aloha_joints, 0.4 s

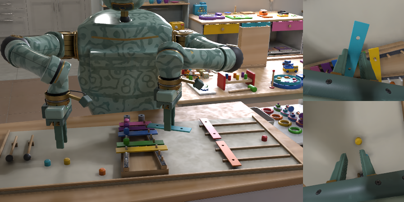R joints 115 26 -102 68 -111 105 -77, 630 -186 932, -1 1 -100, 100 -10 -1, 28. L joints 106 25 -81 81 135 -126 -11, 580 130 956, -1 1 -100, 93 -37 -1, 26. Torso joints 220. Base. Camera 1719 7 1456, -94 6 -35, 6 100 0
[1.847, 0.434, -1.413, 1.406, 2.359, -2.202, -0.197, 0.23, 2.005, 0.452, -1.785, 1.181, -1.931, 1.841, -1.350, 0.25, 0.220, 0.000, 0.000, 0.000]

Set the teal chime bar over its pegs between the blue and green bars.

[1.883, 0.254, -1.504, 1.366, 2.318, -2.056, 0.274, 0.12, 1.976, 0.467, -1.809, 1.049, -1.925, 1.814, -1.485, 0.25, 0.220, 0.000, 0.000, 0.000]
